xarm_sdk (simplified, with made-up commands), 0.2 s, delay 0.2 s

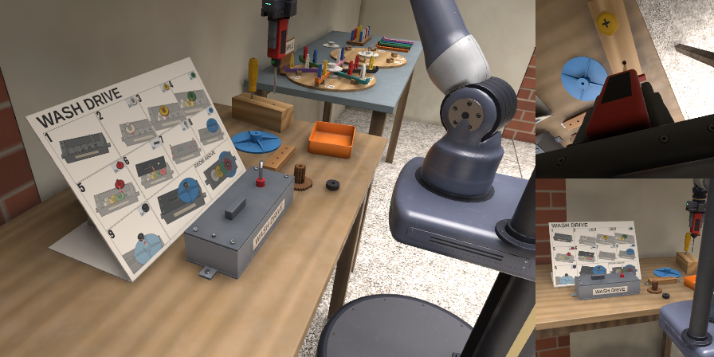R 591 -221 255, 2 -1 -100, -18 -98 1, 42. Base. Camera 154 855 493, 33 -79 -51, -91 -41 4
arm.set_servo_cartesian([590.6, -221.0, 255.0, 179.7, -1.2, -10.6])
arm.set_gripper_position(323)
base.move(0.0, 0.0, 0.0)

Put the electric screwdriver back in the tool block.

arm.set_servo_cartesian([589.9, -218.6, 241.5, 179.7, -1.2, -10.6])
arm.set_gripper_position(245)
